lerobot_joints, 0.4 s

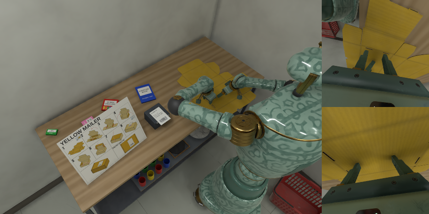R joints 39 27 -59 94 51 -88 72, 499 -126 818, 40 6 -92, -16 99 0, 91. L joints 81 31 -101 99 95 -65 10, 451 60 896, 6 -31 -95, 98 20 0, 41. Torso joints 376. Base. Camera -220 761 2057, 52 -28 -80, -46 -89 1
{"right_j1.pos": 39.4, "right_j2.pos": 26.6, "right_j3.pos": -59.4, "right_j4.pos": 94.3, "right_j5.pos": 51.3, "right_j6.pos": -88.4, "right_j7.pos": 72.1, "right_grip.pos": 82, "left_j1.pos": 80.5, "left_j2.pos": 30.7, "left_j3.pos": -100.8, "left_j4.pos": 98.9, "left_j5.pos": 94.6, "left_j6.pos": -65.4, "left_j7.pos": 9.9, "left_grip.pos": 37, "t1.pos": 375.7, "forward.pos": 0.0, "left.pos": 0.0, "turn_left.pos": 0.0}

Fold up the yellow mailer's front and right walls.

{"right_j1.pos": 36.9, "right_j2.pos": 31.3, "right_j3.pos": -60.4, "right_j4.pos": 99.6, "right_j5.pos": 52.2, "right_j6.pos": -88.5, "right_j7.pos": 74.5, "right_grip.pos": 83, "left_j1.pos": 80.7, "left_j2.pos": 30.6, "left_j3.pos": -100.7, "left_j4.pos": 99.0, "left_j5.pos": 94.7, "left_j6.pos": -65.6, "left_j7.pos": 10.1, "left_grip.pos": 37, "t1.pos": 374.4, "forward.pos": -0.1, "left.pos": 0.0, "turn_left.pos": 0.0}
